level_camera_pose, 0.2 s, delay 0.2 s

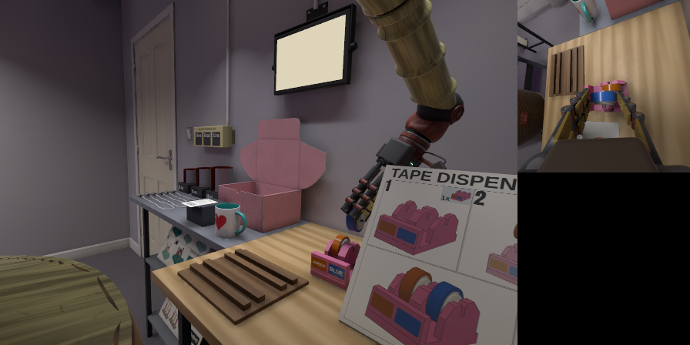R 242 160 609, -52 85 11, 70 34 62, 56. Base. Camera 308, 0 12 99, 100 -2 0
R561540402448585511570534562056 B500500500

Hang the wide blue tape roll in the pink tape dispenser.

R563546398443580520570534563047
